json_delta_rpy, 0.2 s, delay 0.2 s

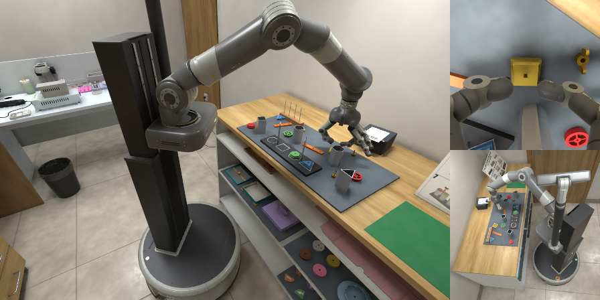R 680 196 55, 1 0 -100, 94 -35 1, 25, tips 0 -25 159, 30 124 157, 0 23 160, -30 124 157. Base. Camera 406 -703 605, -20 79 -58, 97 23 -2

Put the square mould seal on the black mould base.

{"arm": {"position": {"x": 0.5, "y": 0.0, "z": -1.1}, "rotation": {"roll": -0.1, "pitch": -0.1, "yaw": 0.5}, "grip": 0.29}}
